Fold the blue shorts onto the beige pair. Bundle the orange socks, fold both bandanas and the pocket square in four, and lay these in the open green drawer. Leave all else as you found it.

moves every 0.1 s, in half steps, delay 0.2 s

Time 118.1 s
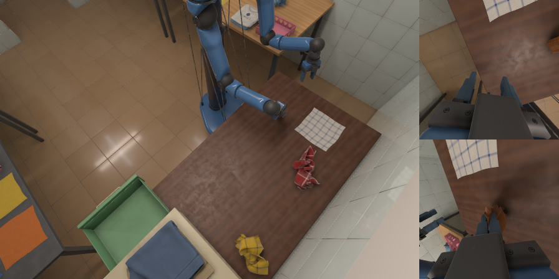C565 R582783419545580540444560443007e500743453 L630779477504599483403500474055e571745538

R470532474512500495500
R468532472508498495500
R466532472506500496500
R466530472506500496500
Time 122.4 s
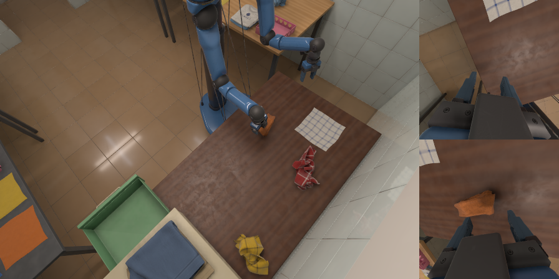C565 R551785401517597514438522424080e495745456 L630779477504599483403500474055e571745538

R514494529481494513500
R510496521487496509500
R505498510492496505500
R502500502
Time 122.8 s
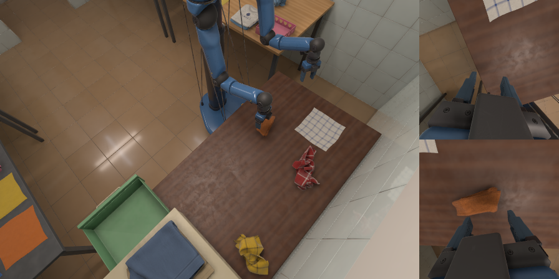C565 R554784407506600499441503419080e494746461 L630779477504599483403500474055e571745538

hold
hold
R506508504502500500506
R515516509502500502500
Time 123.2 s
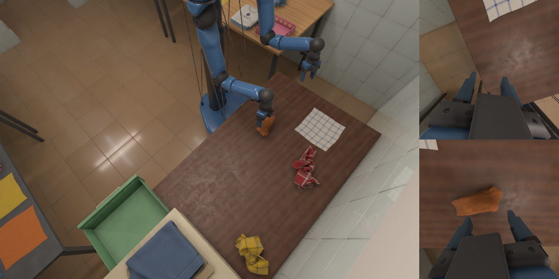C565 R555784408505600497442500418080e495746461 L630779477504599483403500474055e571745538

R525526514502498504500
R531532518502496504500
R529540518504496504500
R523544514504498506500
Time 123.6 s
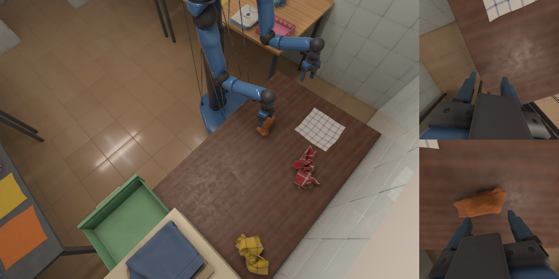C565 R559788410503600498443500418086e497745461 L630779477504599483403500474055e571745538

R515546509
R508548505
R502542502
R500528500
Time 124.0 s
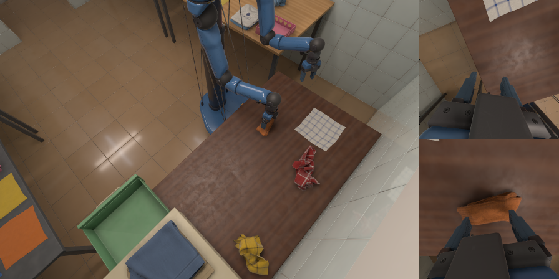C565 R563798413500600500444500417086e499744460 L630779477504599483403500474055e571745538

R498514500
R500504500500498500500
hold
R500500502500500500500
